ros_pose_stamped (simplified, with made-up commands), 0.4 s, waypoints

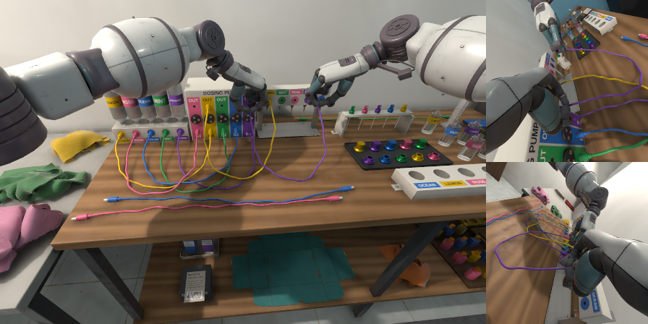R 897 -289 958, 25 22 -94, 4 97 24, 0, tips 22 49 133, 27 68 136, 9 55 79. L 937 -84 926, 18 -4 -98, -17 98 -7, 0, tips 25 -47 134, 28 -66 135, 9 -54 89. Base. Head -5 38. Camera 261 -6 1249, 78 -6 -62, -8 -100 0
right_pose: {position: {x: 0.8971, y: -0.2893, z: 0.9581}, orientation: {x: 0.034, y: 0.985, z: 0.115, w: 0.124}}
right_gripper: {position: 0.0000}
right_thumb: {thumb_x: 0.0221, thumb_y: 0.0491, thumb_z: 0.1329}
right_index: {index_x: 0.0273, index_y: 0.0679, index_z: 0.1363}
right_middle: {middle_x: 0.0090, middle_y: 0.0554, middle_z: 0.0792}
left_pose: {position: {x: 0.9371, y: -0.0839, z: 0.9258}, orientation: {x: -0.086, y: 0.992, z: -0.026, w: 0.089}}
left_gripper: {position: 0.0000}
left_thumb: {thumb_x: 0.0246, thumb_y: -0.0475, thumb_z: 0.1336}
left_index: {index_x: 0.0280, index_y: -0.0659, index_z: 0.1353}
left_middle: {middle_x: 0.0090, middle_y: -0.0545, middle_z: 0.0887}
base: {forward: 0.0000, left: 0.0000, turn_left: 0.000}
head: {pan: -0.080, tilt: 0.666}

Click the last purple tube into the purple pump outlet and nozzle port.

right_pose: {position: {x: 0.8984, y: -0.2899, z: 0.9580}, orientation: {x: 0.033, y: 0.985, z: 0.112, w: 0.125}}
right_thumb: {thumb_x: 0.0258, thumb_y: 0.0604, thumb_z: 0.1268}
right_index: {index_x: 0.0298, index_y: 0.0559, index_z: 0.1289}
right_middle: {middle_x: 0.0089, middle_y: 0.0553, middle_z: 0.0793}
left_pose: {position: {x: 0.9472, y: -0.0827, z: 0.9278}, orientation: {x: -0.058, y: 0.995, z: 0.011, w: 0.084}}
left_gripper: {position: 0.0006}
left_thumb: {thumb_x: 0.0250, thumb_y: -0.0525, thumb_z: 0.1312}
left_index: {index_x: 0.0278, index_y: -0.0630, index_z: 0.1334}
left_middle: {middle_x: 0.0090, middle_y: -0.0545, middle_z: 0.0889}
head: {pan: -0.079, tilt: 0.666}
